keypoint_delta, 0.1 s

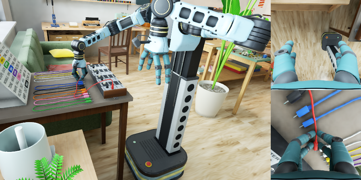R -338 509 1113, -1 100 -3, -100 -1 2, 0, tips 19 -7 132, 19 9 132, -19 12 131, -19 -13 131. L 83 234 599, 0 100 0, -43 0 90, 112, tips 19 66 131, 19 -66 131, -19 -66 131, -19 66 131. Base. Camera 525, 4 46 89, 100 -8 0

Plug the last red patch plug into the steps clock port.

R499501499498500502507501502t500523487i500467479m500470482r500530483 L497500500501501499501500499 B500500500
